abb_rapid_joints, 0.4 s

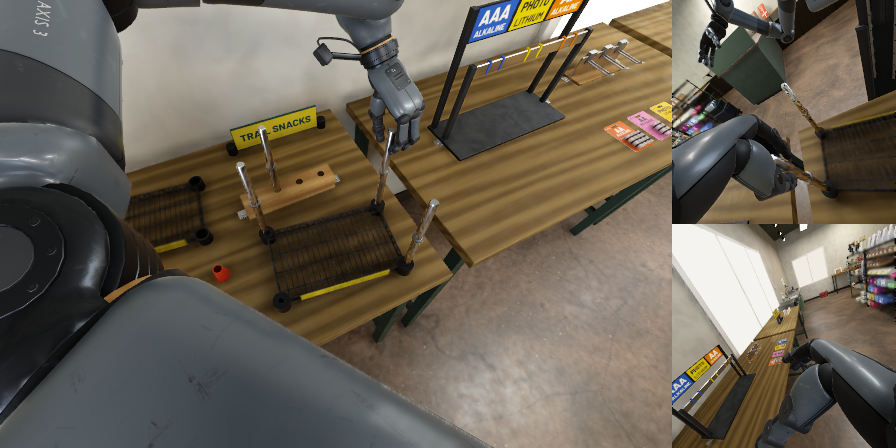R joints -9 41 47 131 -115 76 -114, 466 -345 411, 59 61 -53, 72 -69 0, 96, tips 17 -13 122, 29 106 123, 6 107 125, -18 107 121. L joints 93 67 -93 94 140 -64 -77, 548 154 236, 1 2 -100, 30 96 2, 19, tips 16 -29 124, 25 -65 125, 6 -64 124, -13 -40 67. Torso joints 753. Base. Camera 111 33 643, 47 25 -85, 47 -88 0
T_ROB_R: MoveAbsJ [-9.1,41.1,47.1,131.4,-114.6,75.7,-114.1], vmax, fine, tool0;
T_ROB_R: g_MoveTo 96.0;
T_ROB_R: Set_thumb [16.8,-12.7,121.9];
T_ROB_R: Set_index [29.1,106.0,123.5];
T_ROB_R: Set_middle [5.6,107.0,124.6];
T_ROB_R: Set_ring [-18.0,106.8,121.1];
T_ROB_L: MoveAbsJ [93.2,67.4,-93.4,94.4,140.3,-64.4,-77.0], vmax, fine, tool0;
T_ROB_L: g_MoveTo 19.1;
T_ROB_L: Set_thumb [16.4,-29.1,123.9];
T_ROB_L: Set_index [25.1,-65.0,124.5];
T_ROB_L: Set_middle [5.6,-64.4,124.3];
T_ROB_L: Set_ring [-13.1,-40.2,66.5];
Set_torso [753.2];
Set_base [0.0,0.0,0.0];

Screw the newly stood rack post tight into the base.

T_ROB_R: MoveAbsJ [-9.0,41.2,47.0,131.3,-114.7,75.8,-113.9], vmax, fine, tool0;
T_ROB_L: MoveAbsJ [106.7,78.1,-112.0,115.9,122.0,-31.2,-27.5], vmax, fine, tool0;
T_ROB_L: g_MoveTo 19.5;
T_ROB_L: Set_index [25.3,-65.0,124.5];
T_ROB_L: Set_middle [5.6,-64.5,125.0];
T_ROB_L: Set_ring [-13.2,-40.1,66.7];
